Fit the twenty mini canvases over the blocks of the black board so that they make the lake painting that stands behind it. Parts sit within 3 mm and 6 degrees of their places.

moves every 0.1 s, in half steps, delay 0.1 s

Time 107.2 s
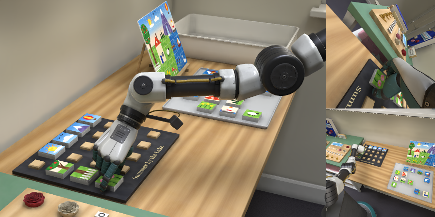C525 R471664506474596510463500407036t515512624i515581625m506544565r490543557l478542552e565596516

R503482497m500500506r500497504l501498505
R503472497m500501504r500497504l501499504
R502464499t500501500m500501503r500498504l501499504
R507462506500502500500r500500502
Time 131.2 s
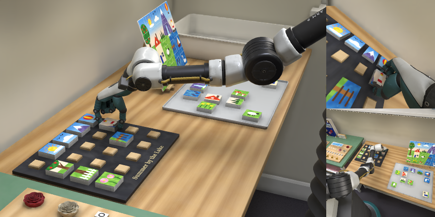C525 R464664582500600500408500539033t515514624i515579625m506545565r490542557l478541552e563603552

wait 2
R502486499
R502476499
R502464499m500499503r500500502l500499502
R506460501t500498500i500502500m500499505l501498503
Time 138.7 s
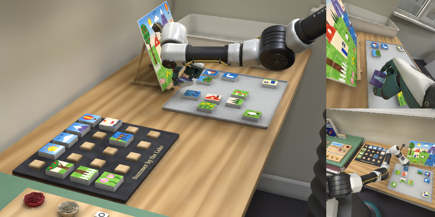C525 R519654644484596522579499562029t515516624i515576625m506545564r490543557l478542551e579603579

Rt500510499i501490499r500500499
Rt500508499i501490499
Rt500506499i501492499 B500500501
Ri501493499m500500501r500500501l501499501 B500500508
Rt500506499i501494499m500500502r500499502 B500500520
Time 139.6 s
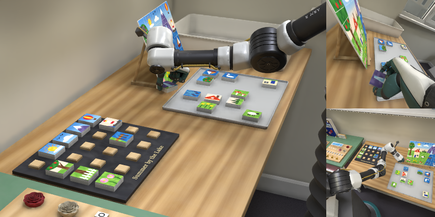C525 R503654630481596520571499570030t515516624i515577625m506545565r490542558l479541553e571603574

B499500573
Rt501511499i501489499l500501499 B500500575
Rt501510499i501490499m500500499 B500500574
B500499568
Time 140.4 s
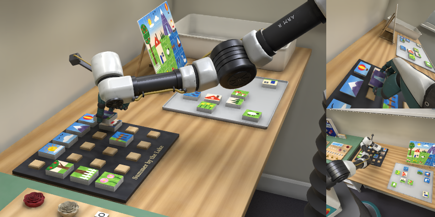C525 R461654572475596512540499592029t515516624i515577626m506545563r490543556l478542551e545603544

Rm500500502
R502496500498500500500r500499502l500499501
hold
hold
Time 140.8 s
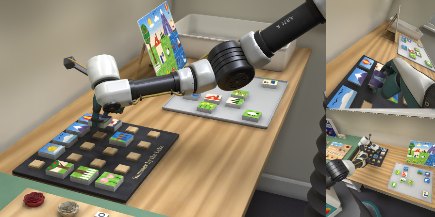C525 R459654568475596511538500593030t515516624i515577626m506545565r490542558l478541552e543603541

hold
Rt500508499i501492499r499500499
R504496499
hold
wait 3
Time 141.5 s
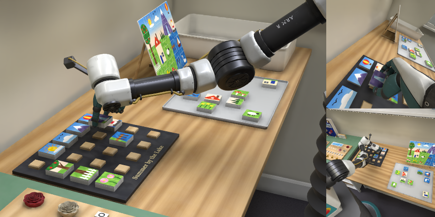C525 R459654568475596510538500593030t515516624i515577626m506545565r489542558l478541553e543603541

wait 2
R499510494501500502500
R497522489503500505500
R498528489
R501526496
R504524501500500502500
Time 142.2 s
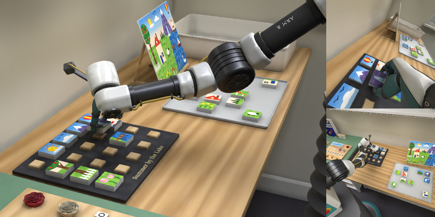C525 R458658566473596512538499593030t515516624i515577626m506545565r489542558l478541553e542603538

R504524501t501506499i501494499
R504518499t500502500i500498500
R502508499t500499500i500501500
Rt500497500i500503500
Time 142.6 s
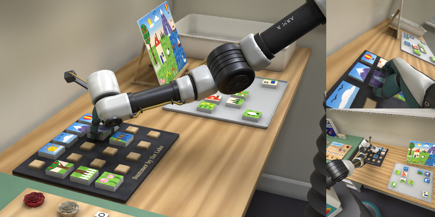C525 R458663567473596511538500593030t515516624i515577625m506545565r489542558l478541553e541603535

R504496499
hold
Ri500501500m500499503r500500502l500500502
Rm500499505r500499504l500499504
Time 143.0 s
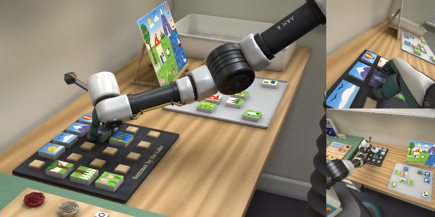C525 R458664566473596511538500593034t515513624i515580625m506545565r489542558l478541553e541603535

R504490501m500500506
R504480501t500501500m500500506l500500503
R504470501r500500502l501500502
R504462499
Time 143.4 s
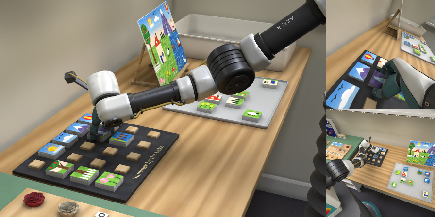C525 R458663567473596511538500593034t515513624i515580625m506544572r490541562l478540556e542603536

R504458493500492500500t500499500i500501500m500500501r500500502l501500502
R502458484500480500500r500500502
R501468471500464498500i500501500r500500502l500500501
R498482456499444496500i500501500l500499501
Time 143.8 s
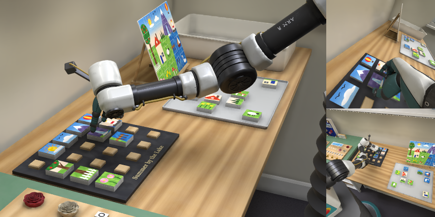C525 R458655565472595510532500595034t515513624i515581625m506544574r490541564l478540559e544605541

R498494442499426494500r500500501
R498496434499410494500r500499501
R498496432499402494500l501500500
R499494436501400496500
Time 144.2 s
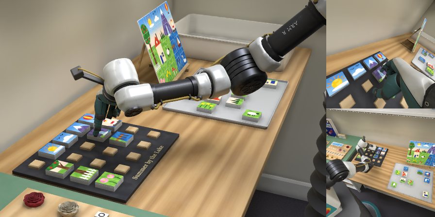C525 R457654554474597496484499599035t515513624i515582625m506544574r490541565l478539560e553610550

R500496440503400497500
R501496445503400495500
R502496449505398495500
R505496456505400497500
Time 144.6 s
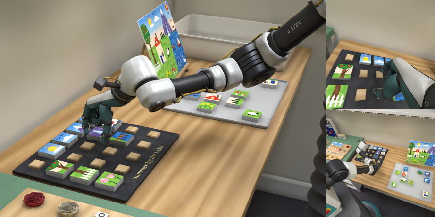C525 R458654541486598484424500565035t515513624i515582625m506544574r490540566l479539560e560608563

R509496463504402499500
R511494472504406499500
R514494483506410499500
R517494490506416501500
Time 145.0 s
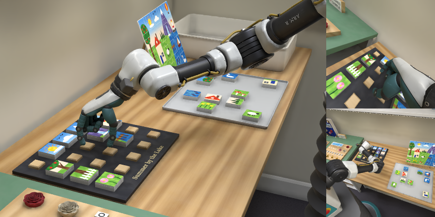C525 R460654533500599484400500502035t515513624i515582625m506544574r490540566l479539560e559600573

R519496498506420501500
R521496507505424503500
R525494516505424503500
R531494526505424505500
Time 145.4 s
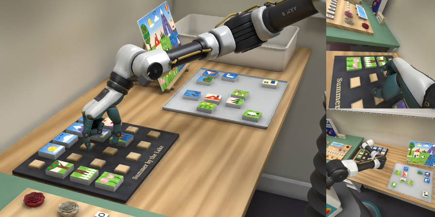C525 R464654533506599490415500448035t515513624i515582625m506544574r490540566l479539560e556591578

R537494536505424505500
R545496552505422505500
R550496564502424507500
R553494577502428507500
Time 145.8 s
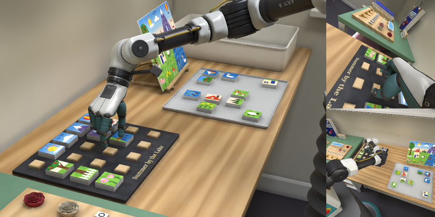C525 R471654540506600497454500411035t515513624i515582625m506544574r490540566l479539560e552583581

R552494581502438507500
R545494571501454504500
R534496554501470504500
R521496532501482502500
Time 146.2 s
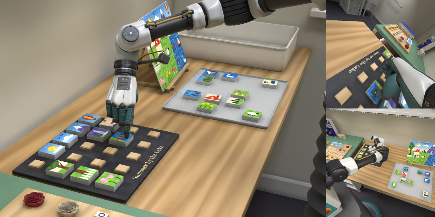C525 R480653555501600499495499400035t515513624i515582625m506544574r490540566l479539560e551575584

R511496513
R505496503
hold
hold
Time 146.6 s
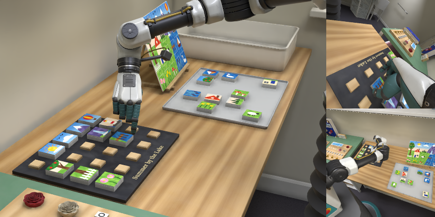C525 R482654560500600500503500400035t515513624i515582625m506544574r490540566l479539560e551573585

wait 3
R503496497
hold
R503496497
hold
hold
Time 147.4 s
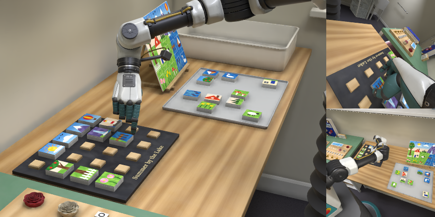C525 R482654560500600500503500400035t515513624i515582625m506544574r490540566l479539560e551573585

hold
B499499495
B497497484
B494495468
B491493452
B489491439
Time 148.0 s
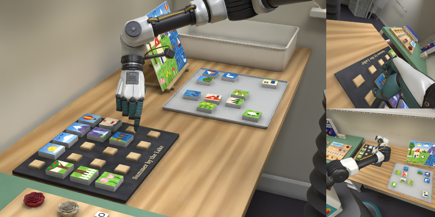C525 R485654567500600500498500400035t515513624i515582625m506544574r490540566l479539560e555573590

B488490432
B487489429
B487489428
B488490434
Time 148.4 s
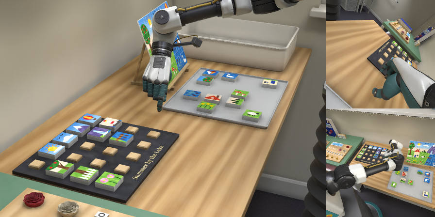C525 R504654601500600500479500402035t515513624i515582625m506544574r490540566l479539560e578573610

B489491442
B492493455
B495496470
B497498486
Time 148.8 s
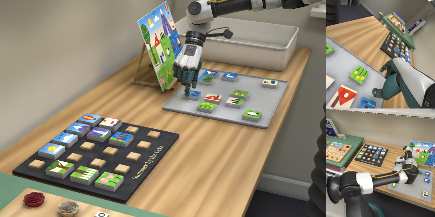C525 R527654628500600500463500407035t515513624i515582625m506544574r490540566l479539560e600573624

B499498490
B498496480
B497492464
B495489449
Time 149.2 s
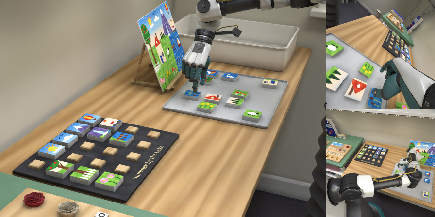C525 R533653634500600500458500409035t515513624i515582625m506544574r490540566l479539560e606573627

B494486438
B492485430
B492484428
B493485430
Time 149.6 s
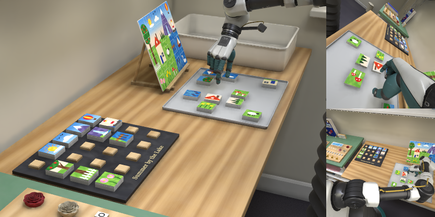C525 R558654656500600500443500418035t515513624i515582625m506544574r490540566l479539560e629573636

B494487436
B494489444
B495491457
B497494473
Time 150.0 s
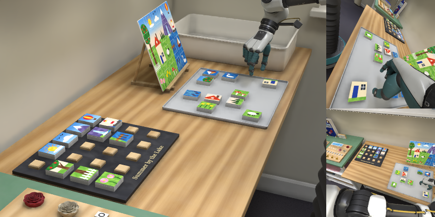C525 R589654675500600500429500430035t515513624i515582625m506544574r490540566l479539560e655573642

hold
hold
hold
hold
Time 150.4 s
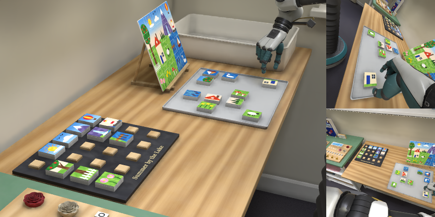C525 R598654679500600500425500433035t515513624i515582625m506544574r490540566l479539560e662573642

hold
R503496497500498500500
R503496495500492500500
R502498492500484500500
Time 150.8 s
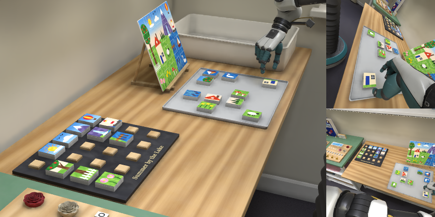C525 R598654678500600500426500433035t515513624i515582625m506544574r490540566l479539560e662573642

R502498490500470500500
R505500489500460500500
R507508487500454500500
R507518487500452498500
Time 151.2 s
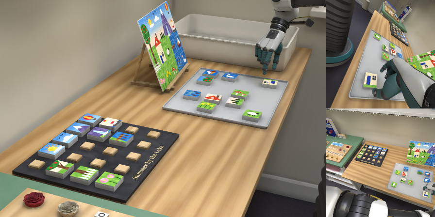C525 R598654677499600500439500420035t515513624i515582625m506544574r490540566l479539560e658579641

R505524489500460498500
R504522491500470498500
R504514493500482500500
R502504492
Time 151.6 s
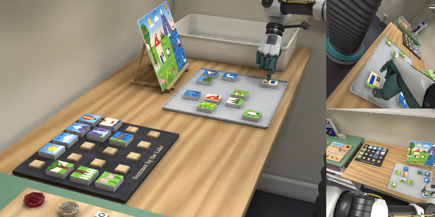C525 R600659676500600500464500407035t515513624i515582625m506544574r490540566l479539560e647588637

hold
hold
R503496497
hold
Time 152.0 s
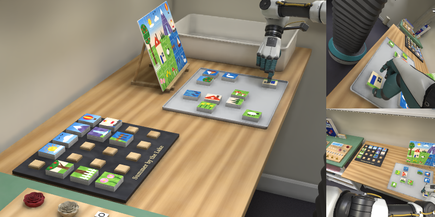C525 R600660676500600500467500405035t515513624i515582625m506544574r490540566l479539560e645589636

hold
R501504496
R501514496502500499500
R499522496
R501524496t500505500i500495500
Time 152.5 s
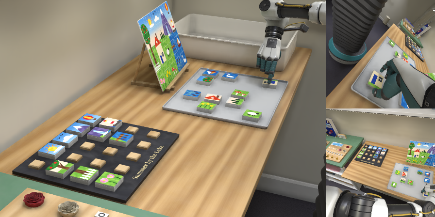C525 R600662676500600500467500406035t515513624i515582625m506544574r490540566l479539560e644590636

R501516496
R501504496t500505500i500495500
R501498494t501505500i501495500
Rt501514498i501486498m500500497r500501498l500500498
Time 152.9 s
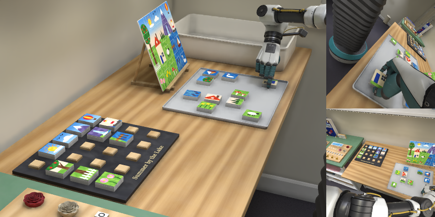C525 R600666676500600500467500406030t515516624i515578626m506544574r490540566l479539560e639591634

Rt502523495i503478495r500500497
Rt501520496i502480496m500500497l501500497
Rm500500497r500500497
R501490496t501515498i501485498m500500497r500500497l501501497
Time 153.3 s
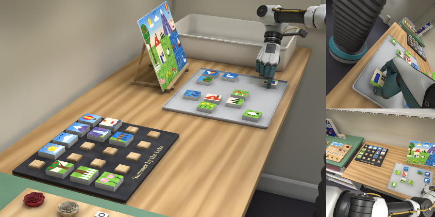C525 R600666676500600500467501406028t515518624i515577625m506544571r490540563l479539558e640591634

R501482496t501513498i501487498m500500497
R501470496t501511498i501488498m500500497r500500497l500500498
R503462495t500509499i501490499m500500497l500500498
R492454492500504500500i501491499m500500497r500501497l500500498
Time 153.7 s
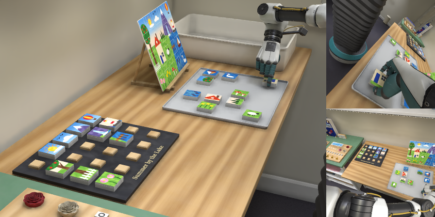C525 R600664676500600501467501405028t515517624i515577625m506544567r490540560l479540555e642590635

R473452483500510500500t500509499m500500497l500501498
R445458472500520500500m500501498
R419470462500532502500t501508499r500501499l500501499
R397484450500540502500
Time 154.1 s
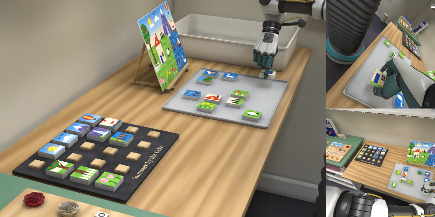C525 R594655674501600501461501408029t515517624i515577626m506544564r490541558l478540552e649587637

R382492442500546502500
R375496437500550500500t500509499r500502499
R376496435500550500500
R377496431501550502500
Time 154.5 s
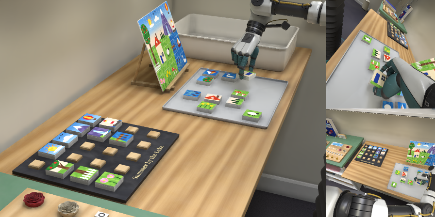C525 R572654663501600500435501424029t515517624i515577626m506545563r490542557l478541552e646593634

R379498429501550502500
R382498428502550500500
R382498426502550500500
R385498424502550500500
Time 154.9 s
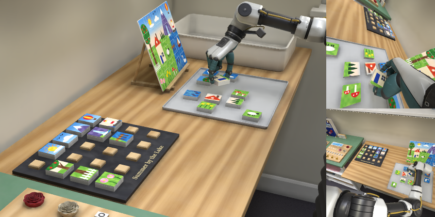C525 R547654648501600500413501451029t515517624i515577626m506545563r490543556l478541552e635605623

R388498421501550502500
R390498420502550500500
R394498419502548500500
R393498414502548500500
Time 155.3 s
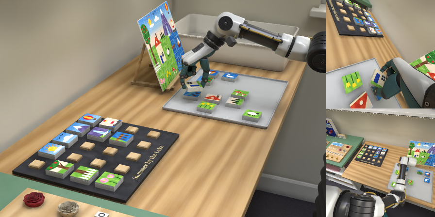C525 R524654633500600500401500484029t515517624i515577626m506545563r490543556l478541552e618614603

R396500411502550500500
R402500412502546499500
R413498419502542499500
R428498433502534500500
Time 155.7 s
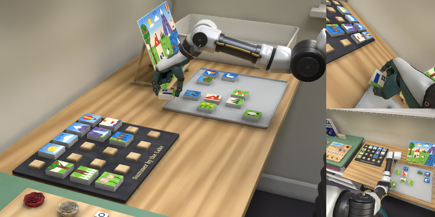C525 R503654616500600500402500518029t515517624i515577626m506545563r490543556l478541552e600612581

R450498451502526500500
R473498469502516500500
R488498483
R498498493
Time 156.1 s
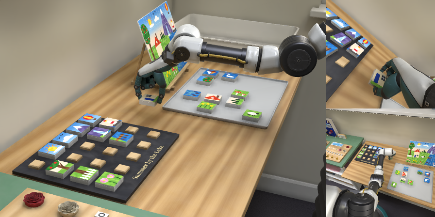C525 R492654605500600500407500536029t515517624i515577626m506545563r490543556l478541552e590605571

R500498498500500500500
R500496498
hold
hold
hold
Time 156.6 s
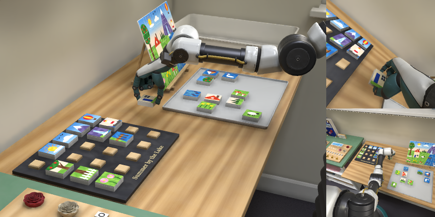C525 R491654604500600500407500537029t515517624i515577626m506545563r490543556l478541552e590605571

Rt502509499
hold
R504498499
hold
R502496499
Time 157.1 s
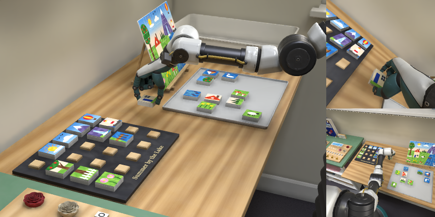C525 R491654605500600500407500537029t516517624i515577626m506545563r490543556l478541552e590605571

hold
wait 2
B501506500
B503516500
B505528499
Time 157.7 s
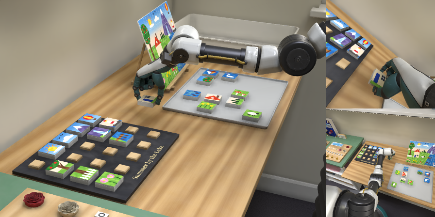C525 R491654604500600500407500537029t516517624i515577626m506545563r490543556l478541552e589605570

Rt499509499 B507538499
B509548499
B511556499
B512561498
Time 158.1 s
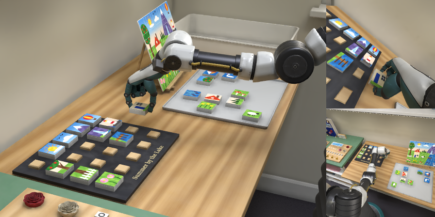C525 R484654587500600500407500537029t515517624i515577626m506545563r490543556l478541552e584605556

B512564498
B512567498
B512567499
B512565499
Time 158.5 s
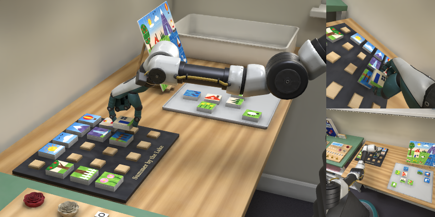C525 R474654563500600500407500538029t514517624i515577626m506545563r490543556l478541552e574605531

B512559499
B510553499
B508545499
B507536499
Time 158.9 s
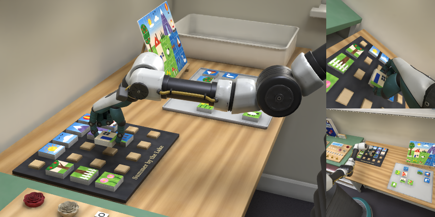C525 R465654540500600501408500538029t514517624i515577626m506545563r490543556l478541552e564605508

B505525499
B503514499
hold
Rt502509499
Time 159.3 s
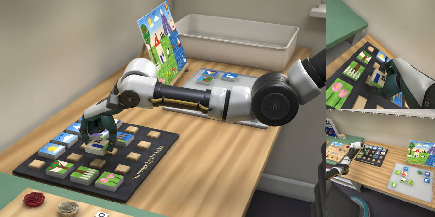C525 R461654531500600501408500538029t514517624i515577626m506545563r490543556l478541552e560605497

hold
hold
hold
hold
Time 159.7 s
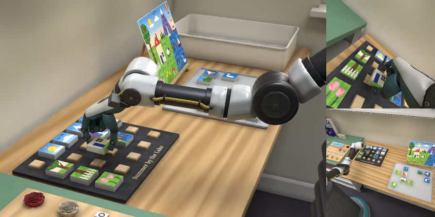C525 R462654533500600500408500538029t516516624i515577625m506545563r490543556l478541552e560605497

hold
hold
hold
hold
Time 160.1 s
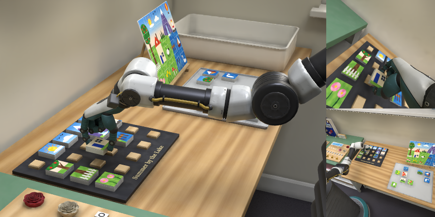C525 R462654532500600500408500538029t516516624i515577625m506545563r490543556l478541552e560605497

hold
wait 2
R499510487500498500500t500509499m500500499l500501499
R496522476500496500500
R497528479
